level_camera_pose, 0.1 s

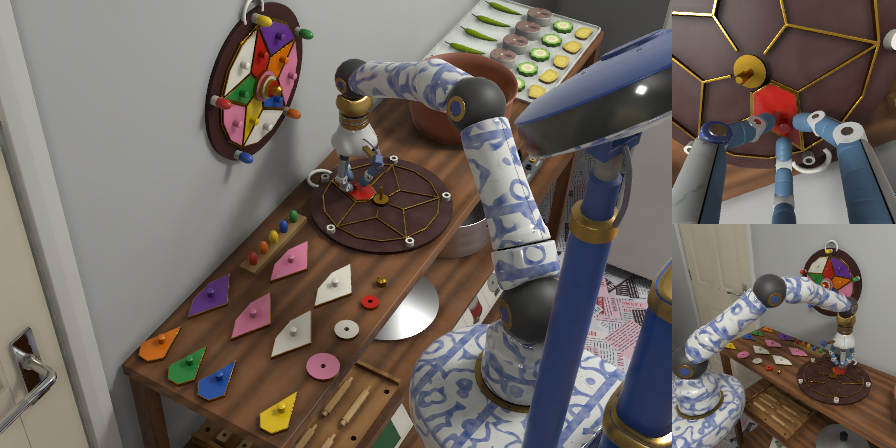R 38 1297 1538, 1 100 0, -100 1 2, 22, tips 0 -19 147, 16 10 146, -16 9 147. Base. Camera 2179, 0 68 73, 100 0 0
R510824634501600500400501502022t500500500i500500500m500500500 B500500500

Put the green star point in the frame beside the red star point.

R507819631501600500400501505022
